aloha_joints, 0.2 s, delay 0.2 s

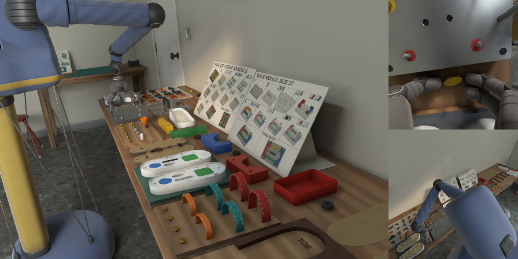R joints 85 4 -115 111 -68 -13 37, 512 131 -19, 0 0 -100, -93 36 0, 47, tips 0 -36 159, 15 34 160, -15 34 160. Torso joints 784. Base. Camera -34 -1858 474, 43 84 -32, 87 -48 -9
[1.491, 0.068, -2.014, 1.932, -1.181, -0.235, 0.639, 0.31, 0.000, -0.036, 0.159, 0.015, 0.034, 0.160, -0.015, 0.034, 0.160, 0.784, 0.000, 0.000, 0.000]

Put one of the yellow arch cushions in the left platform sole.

[1.492, 0.070, -2.011, 1.940, -1.180, -0.238, 0.644, 0.31, 0.000, -0.035, 0.160, 0.015, 0.034, 0.160, -0.015, 0.034, 0.160, 0.784, 0.000, 0.000, 0.000]
